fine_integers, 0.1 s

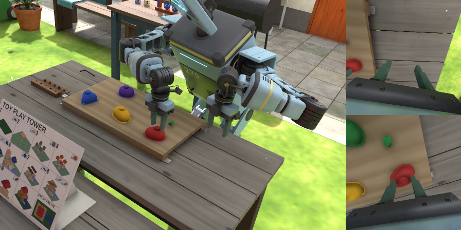R 486 130 897, 1 2 -100, -7 100 2, 40. L 382 341 955, 0 0 -100, 0 100 0, 62. Base. Camera 1278 952 1684, -61 -58 -54, -73 68 9
48575,12973,89730,-1128,31328,282,3958,38161,34136,95456,-61,31400,3,6175,0,0,0

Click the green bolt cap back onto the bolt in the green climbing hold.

47121,11943,91422,-5165,30641,1785,3958,38135,34061,95477,-62,31397,12,6175,3,-5,-1
